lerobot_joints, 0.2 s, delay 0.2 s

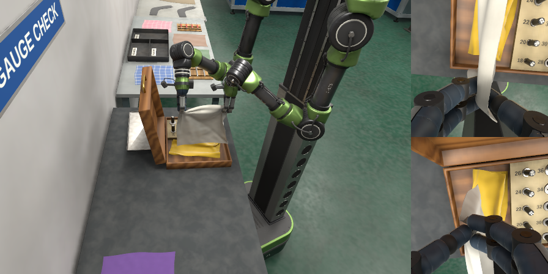R joints -3 1 122 37 -102 130, 459 -140 283, -1 0 -100, -38 -92 0, 0, tips 0 -16 143, 12 -4 144, -12 -4 145. L joints -43 -6 130 37 -101 126, 284 -59 283, 4 -3 -100, -37 -93 1, 0, tips 0 7 146, 12 -2 147, -12 -3 148. Torso joints 841. Base. Camera 888 771 1015, -39 -64 -66, -88 47 7
{"right_j1.pos": -2.6, "right_j2.pos": 1.2, "right_j3.pos": 122.5, "right_j4.pos": 36.6, "right_j5.pos": -101.7, "right_j6.pos": 130.0, "right_grip.pos": 0, "right_thumb_x.pos": 0.0, "right_thumb_y.pos": -16.4, "right_thumb_z.pos": 143.4, "right_index_x.pos": 11.5, "right_index_y.pos": -3.8, "right_index_z.pos": 144.3, "right_middle_x.pos": -11.5, "right_middle_y.pos": -3.7, "right_middle_z.pos": 144.7, "left_j1.pos": -43.4, "left_j2.pos": -6.2, "left_j3.pos": 130.1, "left_j4.pos": 37.3, "left_j5.pos": -101.3, "left_j6.pos": 125.7, "left_grip.pos": 0, "left_thumb_x.pos": 0.0, "left_thumb_y.pos": 6.9, "left_thumb_z.pos": 145.7, "left_index_x.pos": 11.5, "left_index_y.pos": -1.9, "left_index_z.pos": 147.1, "left_middle_x.pos": -11.5, "left_middle_y.pos": -3.4, "left_middle_z.pos": 147.6, "t1.pos": 840.9, "forward.pos": 0.0, "left.pos": 0.0, "turn_left.pos": 0.0}

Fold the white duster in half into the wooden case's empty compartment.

{"right_j1.pos": -2.3, "right_j2.pos": 1.6, "right_j3.pos": 121.8, "right_j4.pos": 37.3, "right_j5.pos": -102.3, "right_j6.pos": 128.5, "right_grip.pos": 0, "right_thumb_x.pos": 0.0, "right_thumb_y.pos": -1.2, "right_thumb_z.pos": 137.3, "right_index_x.pos": 11.5, "right_index_y.pos": -14.4, "right_index_z.pos": 138.3, "right_middle_x.pos": -11.5, "right_middle_y.pos": -16.1, "right_middle_z.pos": 137.7, "left_j1.pos": -43.3, "left_j2.pos": -3.4, "left_j3.pos": 129.8, "left_j4.pos": 38.2, "left_j5.pos": -104.8, "left_j6.pos": 129.4, "left_grip.pos": 0, "left_thumb_x.pos": 0.0, "left_thumb_y.pos": -15.5, "left_thumb_z.pos": 133.3, "left_index_x.pos": 11.5, "left_index_y.pos": 15.6, "left_index_z.pos": 137.4, "left_middle_x.pos": -11.5, "left_middle_y.pos": 15.7, "left_middle_z.pos": 137.1, "t1.pos": 840.9, "forward.pos": -0.1, "left.pos": -0.1, "turn_left.pos": 0.0}
